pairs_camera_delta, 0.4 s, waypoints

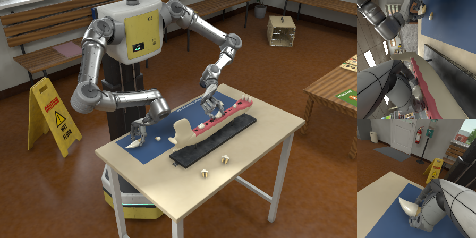R -203 112 1685, -16 93 33, -74 -33 59, 19, tips 14 25 134, 16 72 135, 7 48 68, -11 46 60. L 186 -19 1658, 52 82 -23, 77 -34 54, 28, tips 13 -18 134, 16 -76 135, 7 -49 68, -11 -46 60. Base. Camera 1064, -1 -82 -57

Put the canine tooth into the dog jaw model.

R: position x=+0 y=+0 z=+0 grip=-15 thumb thumb_x=+0 thumb_y=+11 thumb_z=-2 index index_x=+1 index_y=-9 index_z=-3 middle middle_x=+0 middle_y=+0 middle_z=+0 ring ring_x=+0 ring_y=+1 ring_z=+0 | L: position x=+0 y=-3 z=-1 grip=+11 thumb thumb_x=-1 thumb_y=+8 thumb_z=+0 index index_x=+0 index_y=-11 index_z=+0 middle middle_x=+0 middle_y=+1 middle_z=+6 ring ring_x=+0 ring_y=+2 ring_z=+5 | base forward=+0 left=+0 turn_left=+0.0
